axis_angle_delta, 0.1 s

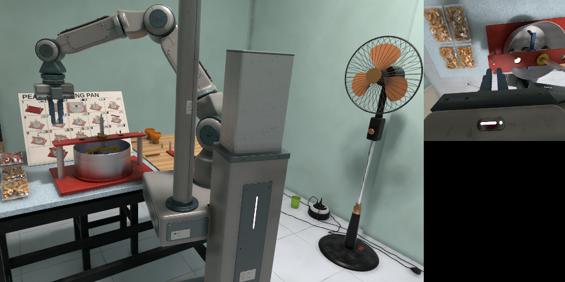R 316 478 227, 0 0 -100, 25 -97 0, 11. Base. Camera -785 361 489, 89 -36 -29, -35 -93 7

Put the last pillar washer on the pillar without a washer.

position: -0.1 0.1 -3.0; rotation: 0.97 -0.20 0.14 0.3; gripper: 0.0
base: 0.0 0.0 0.0
